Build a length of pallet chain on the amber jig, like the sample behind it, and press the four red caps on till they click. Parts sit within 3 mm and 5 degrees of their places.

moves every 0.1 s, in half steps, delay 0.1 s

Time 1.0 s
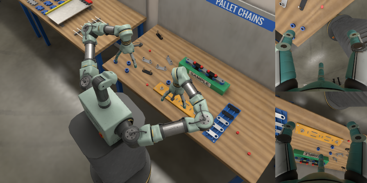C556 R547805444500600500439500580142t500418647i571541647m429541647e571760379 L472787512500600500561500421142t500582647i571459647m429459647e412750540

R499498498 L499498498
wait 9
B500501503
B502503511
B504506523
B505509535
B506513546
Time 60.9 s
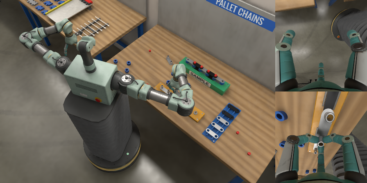C556 R554843481499600500414500449012t500486632i512506632m488506632e555777412 L363821571500600500593500465142t500582647i571459647m429459647e299771546

R502502492
hold
R499496498
hold
hold
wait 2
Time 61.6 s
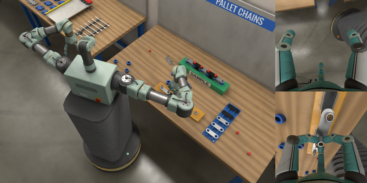C556 R555844480500600500414500449012t500486632i512506632m488506632e553777410 L364821572500600500593500464142t500582647i571459647m429459647e299771546

R496496501
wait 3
R499498498
hold
hold
Ri479491482
hold
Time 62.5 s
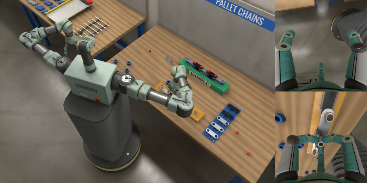C556 R554844480500600500414500449012t500486632i512506632m488506632e554777410 L364821572500600500593500464142t500582647i571459647m429459647e299771546

hold
R500502500495500496500
R500506500492500493500
R500510500492500493500
R500508500
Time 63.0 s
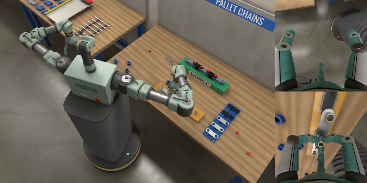C556 R554845480502600497414500449012t500486632i512507632m488506632e554777411 L364821572500600500593500464142t500582647i571459647m429459647e299771546

R499508498
R499506498
R499508498
R498510499
R498514499
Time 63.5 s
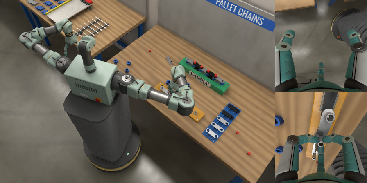C556 R555847480503600496414500449012t500486632i512507632m488507632e555778413 L364821572500600500593500464142t500582647i571459647m429459647e299771546

R498516499
R499510498
hold
hold
hold
R498506499500498500500
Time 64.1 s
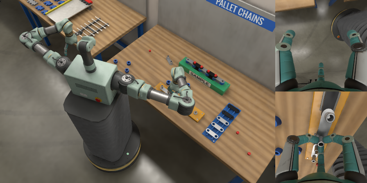C556 R555850480503600496414500449012t500486632i512507632m488507632e555778413 L364821572500600500593500464142t500582647i571459647m429459647e299771546

R501516498
R501528498499496502500
R501532498
R498530499
R498524499
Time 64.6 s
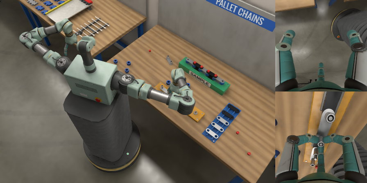C556 R555855480502600496415499447012t500486632i512507632m488507632e556778414 L364821572500600500593500464142t500582647i571459647m429459647e299771546

hold
R499504498
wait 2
Rt500510493i484492488m516492488
R499496498t500503498i494497497m506497497
Rt500499500i501500500m499500500
Rt500498500i502501500m498501500
Rt500497500i503502500m497502500
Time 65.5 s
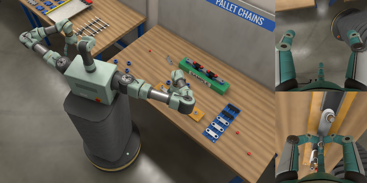C556 R555858480502600496415499447013t500485632i512507633m487507632e556778415 L364821572500600500593500464142t500582647i571459647m429459647e299771546

R500494500t500496500i503502500m497502500
R498482499t500487500i511507500m489507500
R498468499t500487501i512507500m489507500
R498448499
R498438506500502500500t500497501i505503500
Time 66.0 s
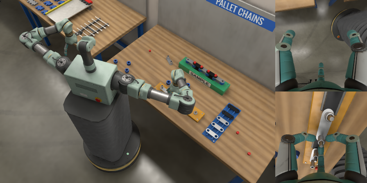C556 R555857480502600496415499447029t500476632i519511633m481511633e556778415 L364821572500600500593500464142t500582647i571459647m429459647e299771546

R498444535500506500500t500499500
R497460568502510501500
R497478603502514501500t500500499
R496488622502518501500e541506624
R494494634502520501500e537502638
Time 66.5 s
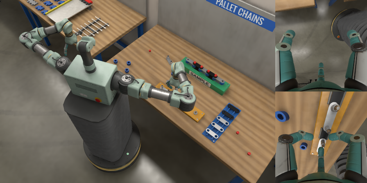C556 R554846487502600497413500450044t500469633i526515633m474515633e559778422 L363820571500600500593500465142t500582647i571459647m429459647e299771546

R494496636502520501500e527498643
R494500634502520499500
R494500634502520499500
R494502634502520499500
R494504634502518501500
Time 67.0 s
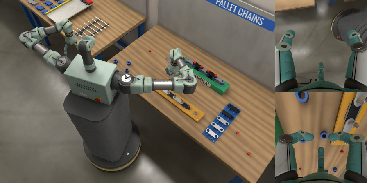C556 R553846519501600497406500465044t500470632i526515633m474515633e564779452 L364821572500600500593500464142t500582647i571459647m429459647e299771546

R494508634502518501500
R494508634502518501500
R494510634504520499500
R494510634504520499500
R495514632504520499500
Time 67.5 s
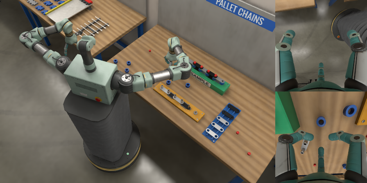C556 R552848550500600497402499479044t500470632i526515633m474515633e559781481 L364821572500600500593500464142t500582647i571459647m429459647e298771546

R495516630502518499500
R496520622502518499500
R498522608502516499500
R498522577502512499500
R499520546
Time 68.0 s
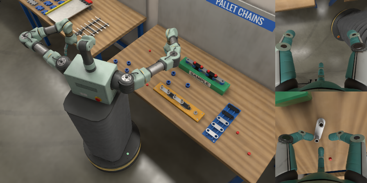C556 R551852578499600499400499493044t500470632i526515633m474515633e545785508 L363821572500600500593500464142t500582647i571459647m429459647e298771546

R501512519503502497500
hold
hold
hold
hold
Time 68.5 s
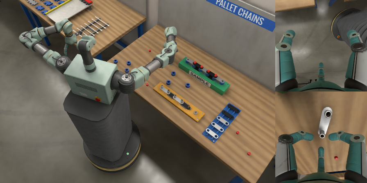C556 R551855584500600500400500496044t500470632i526515633m474515633e539787515 L363821572500600500593500464142t500582647i571459647m429459647e298771546

hold
hold
hold
R502498494
hold
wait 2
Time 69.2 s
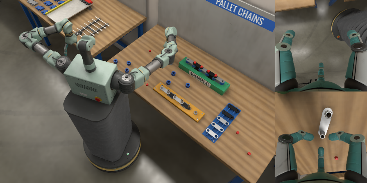C556 R551855584500600500400500496044t500470632i526515633m474515633e539787515 L363821572500600500593500464142t500582647i571459647m429459647e298771546

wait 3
R497506495499498502500t500503500i495497500m504498500
R495516494499496502500
R493530494t500506500m504498500
R495538494502496501500i495497499m504498500
R497536495t500504500i495497499m504497500
R499530496t500503500i495497500m504497500
